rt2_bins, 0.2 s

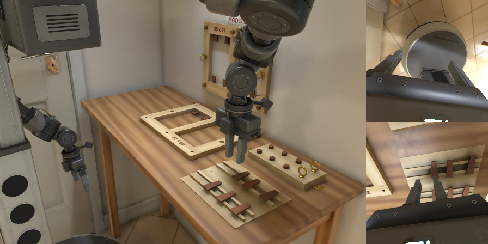R 347 -439 866, 0 0 -100, -4 -100 0, 28. L 139 172 540, 11 -15 -98, 0 -99 15, 110. Base. Camera -198 -891 1270, 58 71 -41, 77 -63 0

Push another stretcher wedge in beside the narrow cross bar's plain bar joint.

0 122 119 128 128 128 130 189 128 128 128 128 128 128 0 128 128 128
